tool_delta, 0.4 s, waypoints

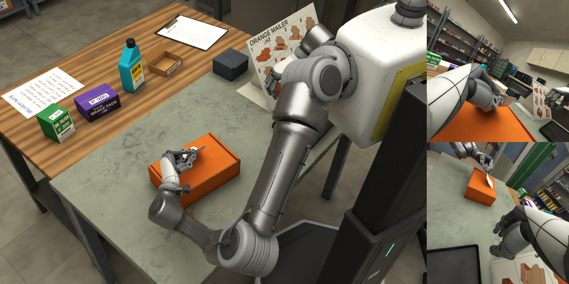R 239 927 1111, -2 100 -1, -97 -2 -24, 30, tips 15 28 134, 25 74 136, 6 74 135, -11 74 131. L -73 937 835, 63 27 73, 63 37 -68, 0, tips 17 -44 134, 18 -54 135, 7 -48 67, -11 -47 60. Base. Camera 1087, 0 73 69, 100 1 0

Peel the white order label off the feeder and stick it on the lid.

R538594505496500487500t500500500m500500500 L484519503497499490500t504471486i506529484m500500500r500502500 B500500500
